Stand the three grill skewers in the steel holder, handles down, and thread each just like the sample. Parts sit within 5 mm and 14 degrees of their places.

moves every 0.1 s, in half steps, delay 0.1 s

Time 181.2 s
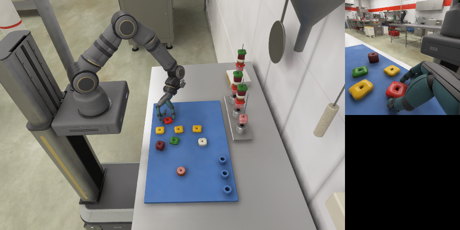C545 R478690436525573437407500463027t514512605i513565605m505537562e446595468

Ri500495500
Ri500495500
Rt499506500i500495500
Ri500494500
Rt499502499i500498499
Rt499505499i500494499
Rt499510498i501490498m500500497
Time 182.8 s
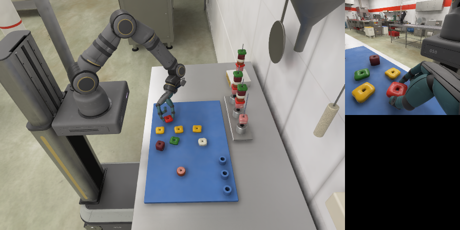C545 R479686436525573437407500463020t513516604i513560605m505537555e444592467

R576436472500462500500t501506499i501495499
R584438469500458500500t500507499i500494499
R587438469500454500500t500508499i500493499m500500499
R588436470500454500500t501509499i501492498
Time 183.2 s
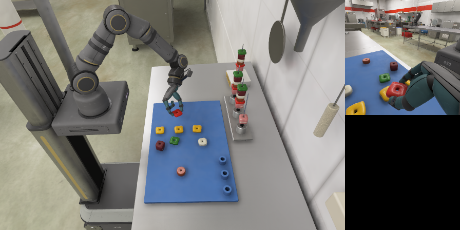C545 R491675432537574444417500445020t513516604i513560605m505537556e440587464

R585436470500454500500t501510499i501491498m500500498
R585436470500454500500t501510499i501490498m500501498
R584434469500454497500
R584432469500454497500
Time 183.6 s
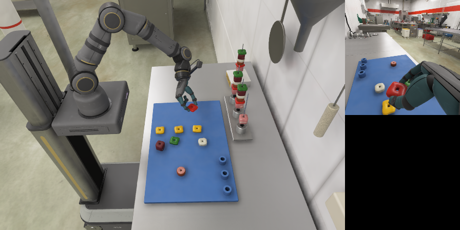C545 R507664427551574456435500424020t513516605i513560605m505537554e438583460

R583432470498454499500t501510498m500500499
R583432470500454500500
R583432470500454500500
R584430469501454498500
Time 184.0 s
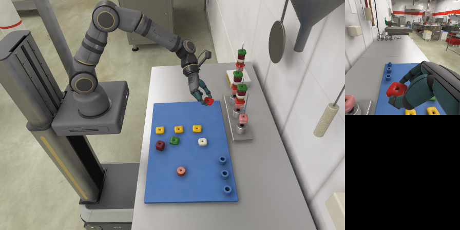C545 R522652423561574472458500409020t514517605i512560605m505538553e435580455

R584430469501454498500
R581432469501456498500
R572440474498462499500
R556452480498470499500
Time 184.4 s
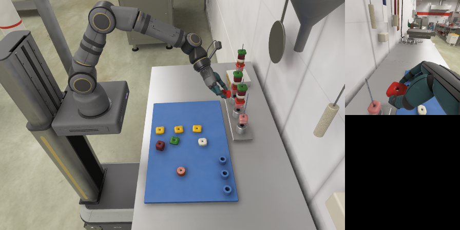C545 R537640418566574490485500401019t514517605i512560605m505538553e435579450

R534472487500480497500
R515486494501490498500
Rt499507499i501493499
Rt499504499i501495499m500500501
